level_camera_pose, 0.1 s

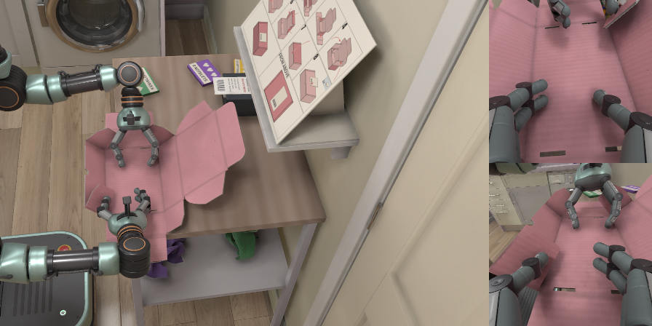R -198 1125 806, -26 34 90, 96 2 27, 59, tips 0 -38 146, 12 38 146, -12 38 147. L -182 1145 949, 12 72 -69, -99 10 -6, 60, tips 0 40 145, 12 -38 146, -12 -38 147. Base. Camera 1967, 8 76 64, 99 -10 0
R451781452474534590596502527059t500500500i500500500m500500500 L454786487512572431401510494060t500500500i500500500m500500500 B500500500

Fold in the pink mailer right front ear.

R457778440481534592598515514061t500498500 L454791487513573433401511493060t500501501m500502501
